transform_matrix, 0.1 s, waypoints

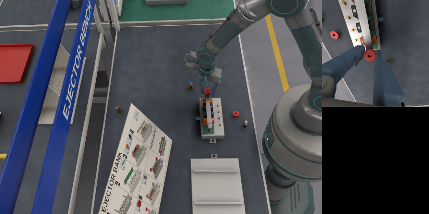R 463 -112 110, 0 0 -100, 96 -29 0, 28. Base. Camera 442 728 1227, 15 -54 -83, -98 -18 -6
matrix: 0.285 0.959 0.004 0.463 0.959 -0.285 0.004 -0.112 0.005 0.003 -1.000 0.110; gripper: 0.028
base: 0.000 0.000 0.000

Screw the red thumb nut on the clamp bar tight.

matrix: 0.695 0.719 0.004 0.460 0.719 -0.695 0.002 -0.117 0.005 0.001 -1.000 0.110; gripper: 0.018
base: 0.000 0.001 0.000
